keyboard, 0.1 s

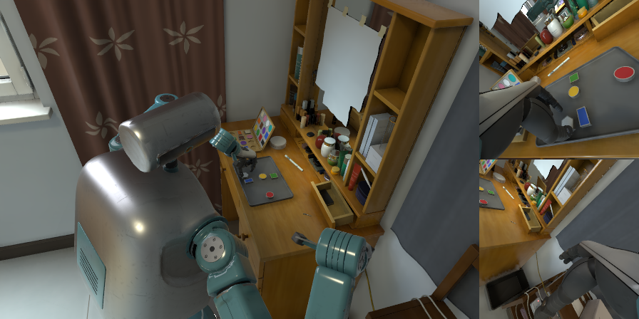R 242 651 389, 0 100 0, 76 0 65, 96, tips 15 -12 123, 21 106 124, 4 106 125. L 32 850 951, 0 100 0, -78 0 -63, 20, tips 15 -23 124, 16 -71 125, 6 -44 74. Base. Camera 877, 0 64 77, 100 0 0

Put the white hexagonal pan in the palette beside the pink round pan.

L> d1 w1
